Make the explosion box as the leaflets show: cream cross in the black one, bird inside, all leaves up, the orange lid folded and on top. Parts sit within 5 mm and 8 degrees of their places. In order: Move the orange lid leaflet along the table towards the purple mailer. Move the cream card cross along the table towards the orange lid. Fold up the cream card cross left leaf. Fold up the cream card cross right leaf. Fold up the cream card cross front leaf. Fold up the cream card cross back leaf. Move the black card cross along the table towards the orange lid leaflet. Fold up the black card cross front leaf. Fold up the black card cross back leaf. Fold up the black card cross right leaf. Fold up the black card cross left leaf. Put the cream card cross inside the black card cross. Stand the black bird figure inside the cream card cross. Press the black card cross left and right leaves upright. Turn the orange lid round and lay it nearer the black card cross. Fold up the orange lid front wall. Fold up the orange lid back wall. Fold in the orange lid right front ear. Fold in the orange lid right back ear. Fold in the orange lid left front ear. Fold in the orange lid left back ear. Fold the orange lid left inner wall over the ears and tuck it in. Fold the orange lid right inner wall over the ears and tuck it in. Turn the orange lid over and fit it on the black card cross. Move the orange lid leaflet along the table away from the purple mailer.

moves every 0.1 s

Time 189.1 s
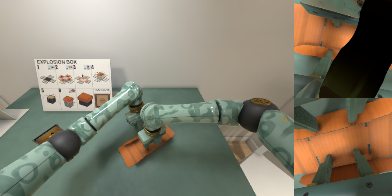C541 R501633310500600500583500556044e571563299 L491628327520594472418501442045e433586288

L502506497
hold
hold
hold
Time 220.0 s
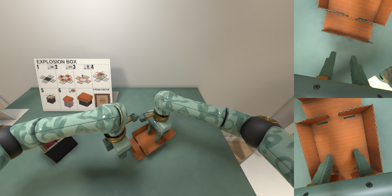C541 R502631320479597485442500582044e577575292 L470620299500600500559500419031e400575284

L500500498
hold
hold
hold
R500496500500500500525 L499500501501509498500
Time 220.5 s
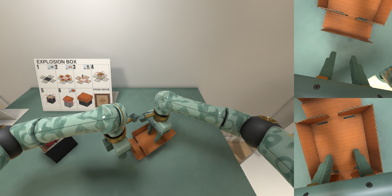C541 R502631320479597485442500581044e577575292 L470620298500600500559500419031e400575284

R500491500 L499499502503519497500e496511491
R501486500500501500500 L499498504505528496500
R501483499 L499498505506534495500
R501482500 L499498505507537496500
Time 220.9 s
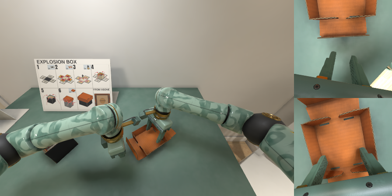C541 R503626320479597486443500582069e578572293 L470619300506600504525503403031e398580280

R501482501 L499498505508537496500e495516485
R504484502501501499500 L499498505508537497500e496517485
R508487504502501497500 L499498504509537497500
R512494507503500496500 L499498505510536498500
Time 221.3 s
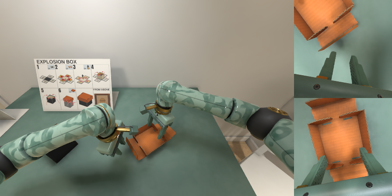C541 R505619321480597487444499583069e579567295 L469618302515598510472514405031e396586274

R512500508503500495500 L499498505511536498500
R509506506502500496500 L499498505513536498500
R505508503 L500500505515533496500e494518476
R502509501 L502509504518522488500
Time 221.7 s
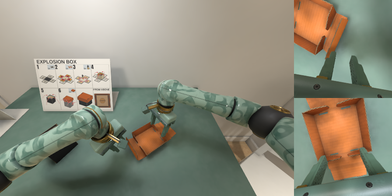C541 R508621324485598490443500582069e580567295 L469618305525595518430531435031e394592266

R501509500 L504517503521511479500
R499508499 L502518502520504477500
R499506499 L501514502517501481500
L500508501510500489500
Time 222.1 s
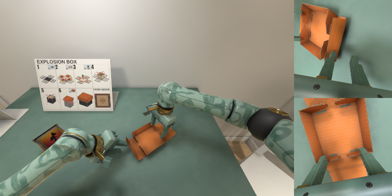C541 R508623325485598490443500583069e580568295 L470624306550579535436561453031e388602240

L500503501504499496500
hold
hold
R501507499500500499484 L507500505
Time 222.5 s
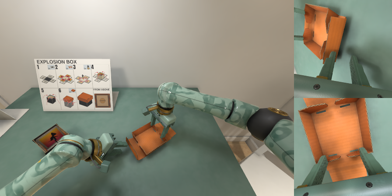C541 R508623325485598490444499583068e579568295 L470625306555573540441568457031e387602237

R501509499 L514500510
R500508500 L516500512
R501507500 L515499509
L512498508
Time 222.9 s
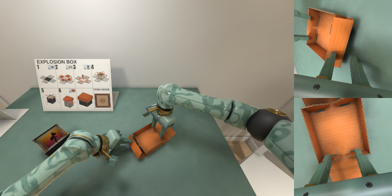C541 R508625325486599491443499583050e579569295 L476625310555573540441568457031e393605242

R501507499 L509496507
L508495507
L509494506
L509495506
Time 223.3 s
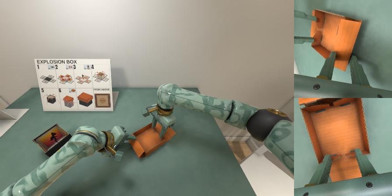C541 R508625325486599491444499583050e579569294 L480623313555573540441568457031e397606247

L508496506e510503507
L508497506499500501500
L507499506497500504500
L506501504494500508500
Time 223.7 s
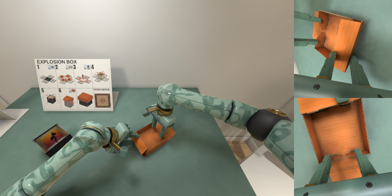C541 R508625325486599491444499583050e579569295 L483622315553575539439566456031e401607251

L504502503492500511500
L503503502491500513500
L501503502490500514500
L501503501490500514500
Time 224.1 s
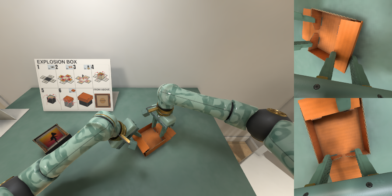C541 R508625325486599491443499582050e579569295 L484623316539588528429548448031e407603263

L501504501491500513500
L500503501494500509500
hold
hold
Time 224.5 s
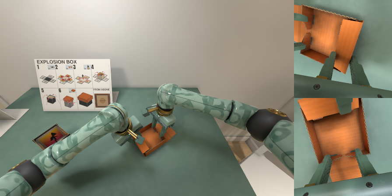C541 R508625324486599491443499583050e579569294 L484624316527594520424534445031e411599271

L500500500
hold
L500500500499501501493
L500502499496501505500
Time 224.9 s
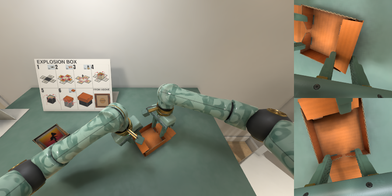C541 R508625325486599491443499582050e579569294 L484624316527594520424533445030e411599271

L499504499492500510500
L499504500490500513500
L500505501490500514500e519484522
L500506501491500514500
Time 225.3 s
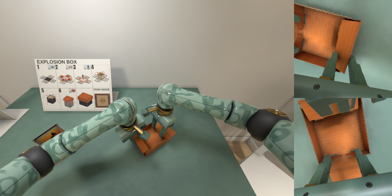C541 R508625325486599491443499582050e579569295 L484625316511599508420514442024e416592280

L499506500492500512500
L498505500494500508500
hold
hold
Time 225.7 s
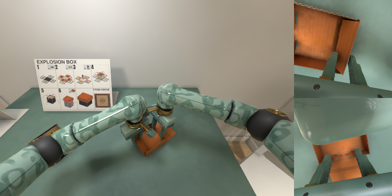C541 R508625324486599491443500583050e579569294 L484626316500600500419500442024e421588285

hold
L496503498500499500476
L494504497
hold
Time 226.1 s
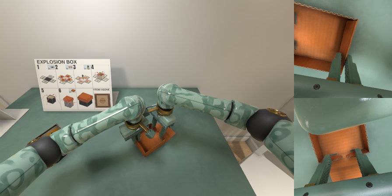C541 R508625325486599491443499582051e579569295 L483626315500600500419501441010e420588284

L497503499
L497503499
hold
hold
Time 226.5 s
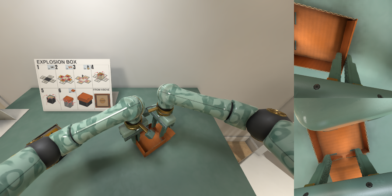C541 R508625324486599491443499582051e579569294 L483627315501600500419501442009e419589284

hold
L497503499500500500500
L497502499504500495500
L497501499508499489500
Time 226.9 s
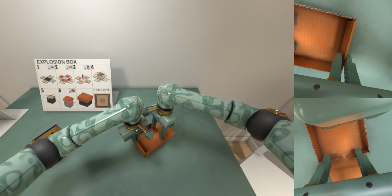C541 R508625324486599491443499582051e579569294 L483627315504600503419505442008e418590282

R500507499 L496501499510499486500
L497501499509500488500e486521473
L497501500502500498500
L498502500494500508500
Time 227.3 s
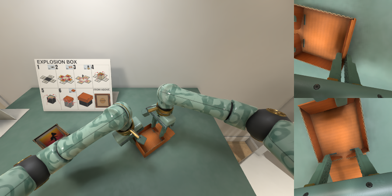C541 R508625325486599491443499582051e579569295 L482627315517598512421521443008e413597274

L499502501490500514500
L499502502491500514500
L500502502495500508500
hold
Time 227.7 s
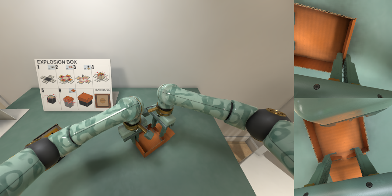C541 R508625325486599491444499583052e579569295 L482627315500600500419500442005e419589284

R501507499
hold
L500502502500500500506
L501503501495499496500
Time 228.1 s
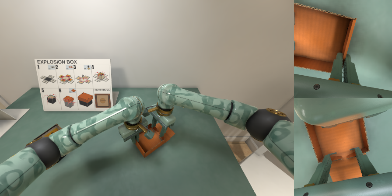C541 R508625325486599491444499583052e579569295 L482627315500600499419500442006e419589284

L501504501490499492500
R501504499 L502505500487500490500
R501501499 L502505499486500490500
R501497499 L503505499486499490506e503508495
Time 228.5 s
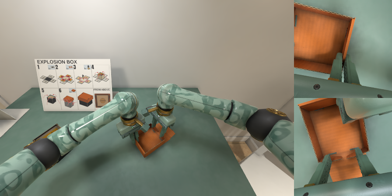C541 R508625325486599491444500583051e579569294 L482627314512598482419500442006e418589283

R500493499 L503506498487499490500
R499489499 L503506497487500490500
R498487499 L503505496487500491500
R499491499 L502505497492500494500
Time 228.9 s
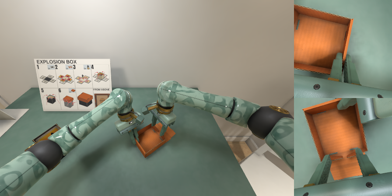C541 R508621324486599491444500583052e580566295 L483628314525590464419500442006e420591282

L501504498
hold
L501504498499500500500
hold
